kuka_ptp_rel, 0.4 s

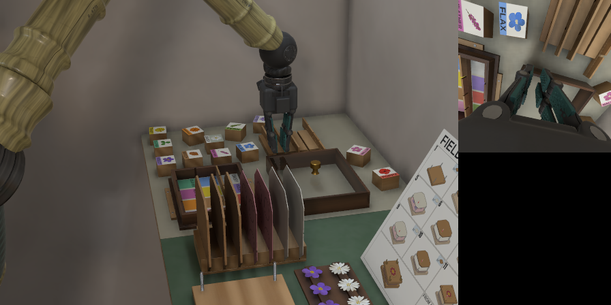R joints 129 -9 -7 86 16 -45 -62, 849 -189 76, -1 -1 -100, 80 -59 0, 16. Torso joints 633. Base. Camera -394 -1237 832, 64 63 -43, 69 -73 -4

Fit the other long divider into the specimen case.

PTP_REL {A1 -9.37, A2 0.76, A3 -2.07, A4 -20.10, A5 -1.33, A6 -10.58, A7 3.15}
